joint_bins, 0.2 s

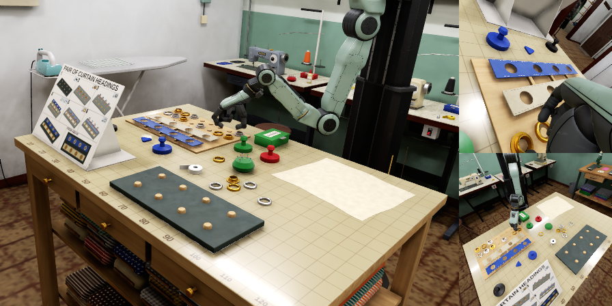R joints 16 7 124 -12 -95 16, 547 -158 50, 0 0 -100, 80 -59 0, 29, tips 22 22 129, 22 90 131, 8 52 89, -13 48 80. Torso joints 652. Base. Camera 1356 1239 595, -47 -80 -37, -87 48 7

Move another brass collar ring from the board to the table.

128 123 122 128 139 131 66 128 128 128 128 128 128 128 128 128 128 128 128 128 128 128 128
